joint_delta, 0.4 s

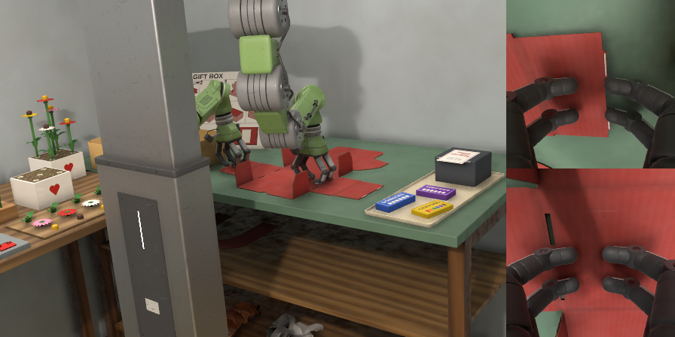R joints -22 -5 36 67 139 121 74, 463 -42 0, 0 0 -100, 6 100 0, 23, tips 18 -20 130, 18 19 130, -18 20 130, -18 -20 130. L joints 17 -6 35 71 146 123 20, 477 285 8, 6 -13 -99, 20 97 -12, 24, tips 18 20 132, 18 -20 130, -18 -20 130, -18 24 133. Torso joints 721. Base. Camera -1070 -1141 629, 72 63 -29, 63 -77 -9

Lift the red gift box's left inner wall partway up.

R500503489496509485508506t500499503i500503502m500503501r500499502 L510452510574551468518499t500500499i500500500m500500500r500493497 B500500500
